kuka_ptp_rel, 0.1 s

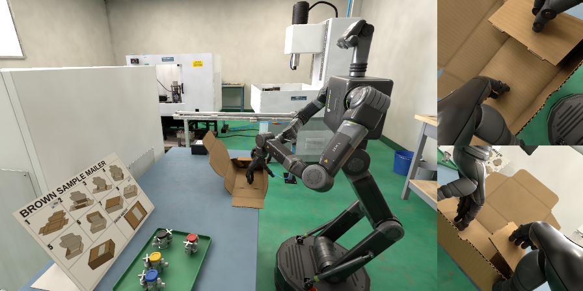R joints 28 47 -73 124 163 52 -107, 384 -85 880, 37 18 -91, 85 33 41, 77, tips 16 2 125, 21 94 125, 3 94 126, -12 94 122, -28 95 107. L joints 28 18 -45 102 29 -96 36, 374 68 843, -42 4 -91, -88 22 42, 96, tips 15 12 123, 21 -106 124, 5 -109 125, -13 -107 122, -28 -104 102. Torso joints 377. Base. Camera 385 1133 1409, 18 -92 -34, -98 -19 -2

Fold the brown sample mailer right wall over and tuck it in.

R: PTP_REL {A1 -0.14, A2 0.06, A3 0.00, A4 0.20, A5 -0.22, A6 0.11, A7 0.05}
R: GRIP(61.8)
R: SET_middle({middle_x 0.9, middle_y -1.4, middle_z 0.5})
L: PTP_REL {A1 1.30, A2 -0.20, A3 0.88, A4 2.35, A5 1.08, A6 -3.41, A7 0.87}
L: SET_middle({middle_x -0.2, middle_y 1.3, middle_z 1.2})
